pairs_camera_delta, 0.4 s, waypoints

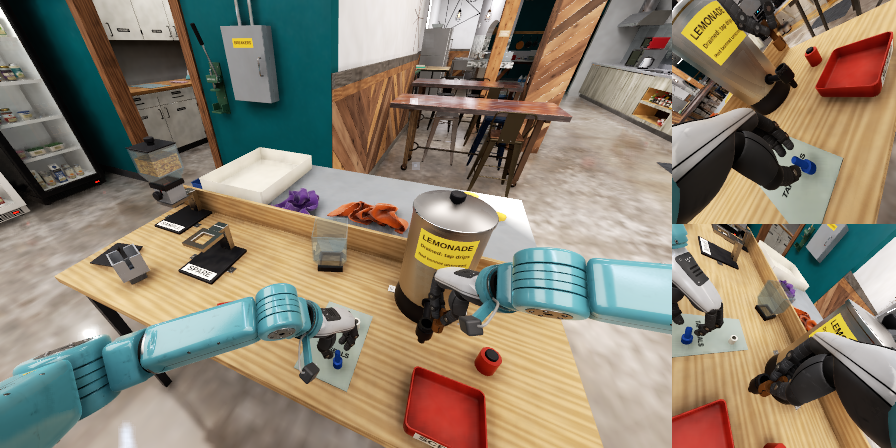R 201 170 486, 0 82 58, -24 -56 79, 1, tips 16 37 124, 24 52 125, 7 56 126. L 3 266 553, 0 82 58, -79 35 -50, 24, tips 15 -27 124, 24 -66 125, 6 -66 125. Base. Camera 1411, 0 -82 -58

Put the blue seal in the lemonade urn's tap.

R: position x=+14 y=+63 z=-55 rotation rx=+0.2 ry=-14.1 rz=-10.1 grip=-1 thumb thumb_x=+0 thumb_y=+14 thumb_z=-5 index index_x=-1 index_y=-3 index_z=-1 middle middle_x=-1 middle_y=-11 middle_z=-6 | L: position x=+0 y=+16 z=+11 rotation rx=+0.1 ry=+0.0 rz=+0.0 grip=-9 thumb thumb_x=+0 thumb_y=-4 thumb_z=+0 index index_x=+0 index_y=+7 index_z=+0 middle middle_x=+0 middle_y=+6 middle_z=+0 | base forward=+0 left=+0 turn_left=+0.0
